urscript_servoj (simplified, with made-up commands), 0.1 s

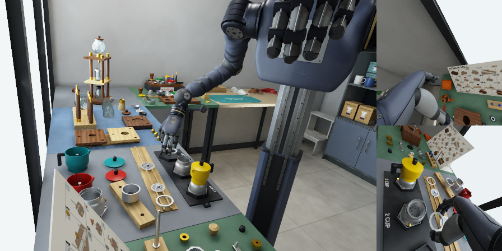R joints -58 14 28 118 60 -37 -44, 173 -382 92, 0 0 -100, 99 15 0, 46, tips 15 16 125, 23 77 125, 6 77 125, -10 41 60, -22 40 54. L joints 88 16 -63 84 51 -97 56, 630 39 536, 0 0 -100, -100 0 0, 96, tips 15 12 123, 21 -106 124, 4 -106 125, -13 -107 122, -28 -104 102. Torso joints 901. Base. Camera 949 86 538, -83 -43 -35, -50 86 11
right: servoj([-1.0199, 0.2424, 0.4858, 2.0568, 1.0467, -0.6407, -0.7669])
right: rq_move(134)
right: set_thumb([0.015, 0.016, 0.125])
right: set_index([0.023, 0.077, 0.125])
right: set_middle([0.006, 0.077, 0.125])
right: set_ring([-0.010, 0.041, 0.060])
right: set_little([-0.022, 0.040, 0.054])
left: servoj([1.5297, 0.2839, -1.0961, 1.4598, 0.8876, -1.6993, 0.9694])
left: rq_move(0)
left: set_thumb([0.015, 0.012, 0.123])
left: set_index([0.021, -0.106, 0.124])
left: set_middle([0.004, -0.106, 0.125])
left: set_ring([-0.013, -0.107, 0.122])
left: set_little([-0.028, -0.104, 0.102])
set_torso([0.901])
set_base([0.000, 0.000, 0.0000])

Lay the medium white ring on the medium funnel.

right: servoj([-1.0469, 0.2553, 0.4230, 2.1214, 1.0381, -0.6655, -0.8368])
right: rq_move(173)
right: set_thumb([0.015, 0.021, 0.124])
right: set_index([0.024, 0.075, 0.125])
right: set_middle([0.006, 0.075, 0.125])
right: set_little([-0.021, 0.040, 0.054])
left: servoj([1.5307, 0.2828, -1.0960, 1.4584, 0.8878, -1.6996, 0.9691])
set_base([0.000, 0.000, -0.0001])
